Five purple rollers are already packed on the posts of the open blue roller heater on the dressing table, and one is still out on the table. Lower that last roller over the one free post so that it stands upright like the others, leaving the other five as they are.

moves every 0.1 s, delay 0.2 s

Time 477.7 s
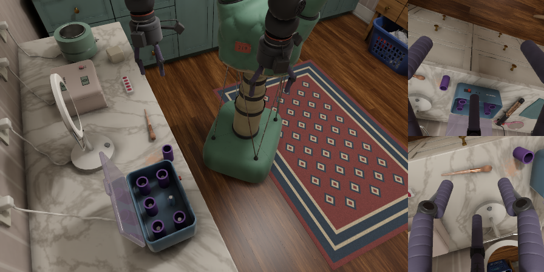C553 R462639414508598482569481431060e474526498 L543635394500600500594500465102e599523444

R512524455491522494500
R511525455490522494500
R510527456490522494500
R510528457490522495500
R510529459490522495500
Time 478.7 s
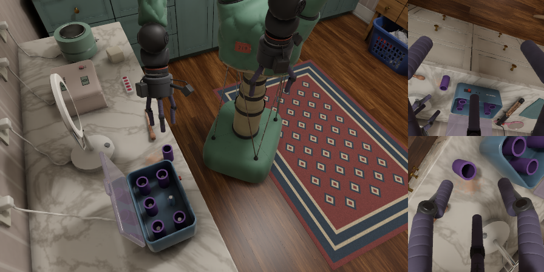C553 R469662379504589454513454412060e475547474 L543635394500600500594500465102e599523444

R505523486491522495500 L502499501
R504515493492518496500
R503508497
hold
hold
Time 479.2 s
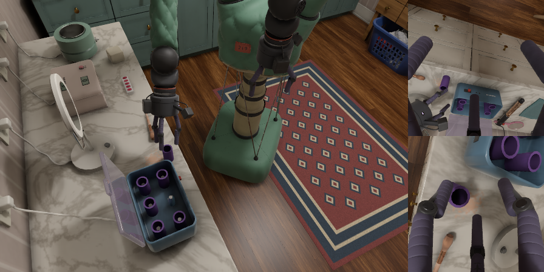C553 R470672371496583444484444418060e480562472 L543635394500600500594500465102e599523444

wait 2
R503499503
hold
R503505503
R503514502
R503521502
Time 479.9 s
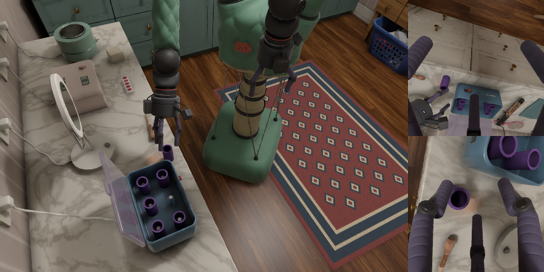C553 R470673371495582443482443420060e482564473 L543635394500600500594500465102e599523444

R503522502500500501476
R503518502
R503511502
hold
hold
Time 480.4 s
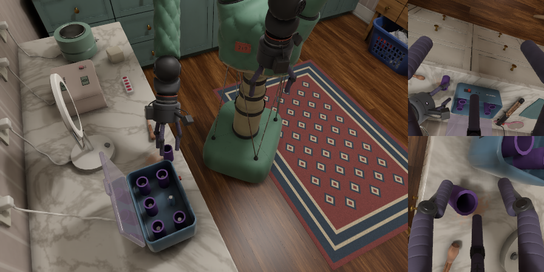C553 R470680371495582443482443419059e482570472 L543635394500600500594500465102e599523444

hold
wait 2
R502490503499503500505
R502478503499505500500
R502460500499507500500
R503449495500508500500e503473500
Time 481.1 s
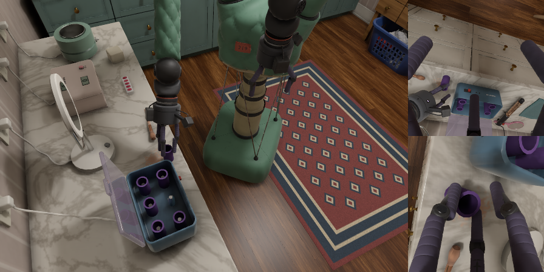C553 R470681371494582443482443420040e483572472 L543635394500600500594500465102e599523444

R505445484500508500500
R506447473500508500500
R508457459501508500500
R510467449500508500500
R511480441500508501500
